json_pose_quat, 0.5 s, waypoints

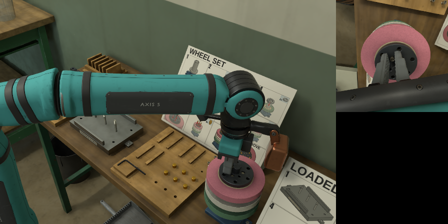R 371 -496 1009, 0 0 -100, 100 10 0, 13. Base. Camera -211 -608 1644, 70 34 -62, 44 -90 0
{"arm": {"position": [0.371, -0.496, 1.009], "rotation": [0.002, -0.671, -0.741, -0.001], "gripper": 0.013}, "base": [0.000, 0.000, 0.000]}

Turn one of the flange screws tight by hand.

{"arm": {"position": [0.369, -0.497, 1.010], "rotation": [0.000, -0.429, -0.903, -0.003], "gripper": 0.000}}
